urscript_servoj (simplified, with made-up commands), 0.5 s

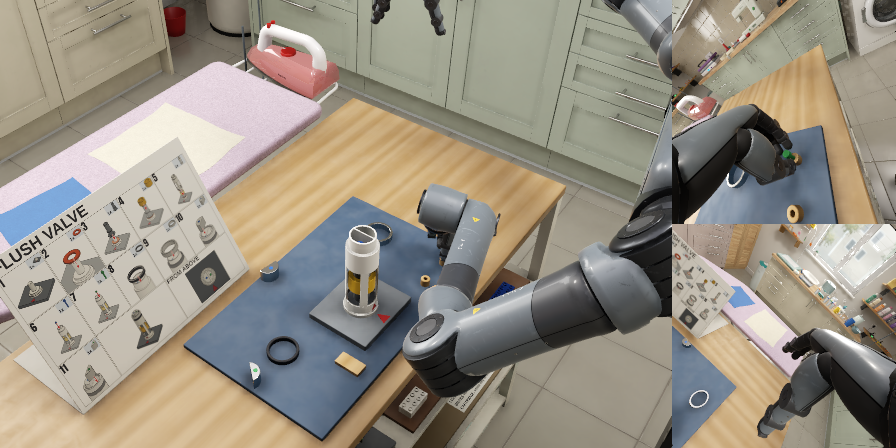R joints 61 72 -27 97 -109 89 -148, 586 -231 1302, 0 0 -100, 100 0 0, 96, tips 17 -13 122, 29 106 123, 6 107 125, -18 107 121. L joints 45 29 -77 104 43 -47 11, 431 -117 905, 0 0 -100, -27 96 0, 15, tips 17 -31 123, 25 -62 125, 6 -62 124, -13 -40 66. Torso joints 786. Base. Camera 143 916 1940, 34 -65 -68, -89 -45 0
right: servoj([1.0596, 1.2559, -0.4636, 1.6995, -1.9062, 1.5561, -2.5811])
right: rq_move(0)
right: set_thumb([0.017, -0.013, 0.122])
right: set_index([0.029, 0.106, 0.123])
right: set_middle([0.006, 0.107, 0.125])
right: set_ring([-0.018, 0.107, 0.121])
left: servoj([0.7805, 0.5105, -1.3445, 1.8108, 0.7447, -0.8158, 0.1894])
left: rq_move(216)
left: set_thumb([0.017, -0.031, 0.123])
left: set_index([0.025, -0.062, 0.125])
left: set_middle([0.006, -0.062, 0.124])
left: set_ring([-0.013, -0.040, 0.066])
set_torso([0.786])
set_base([0.000, 0.000, 0.0000])

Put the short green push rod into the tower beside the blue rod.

left: rq_move(243)
left: set_thumb([0.018, -0.038, 0.122])
left: set_index([0.024, -0.055, 0.124])
left: set_middle([0.006, -0.058, 0.123])
left: set_ring([-0.013, -0.040, 0.065])
set_base([0.000, 0.000, 0.0002])
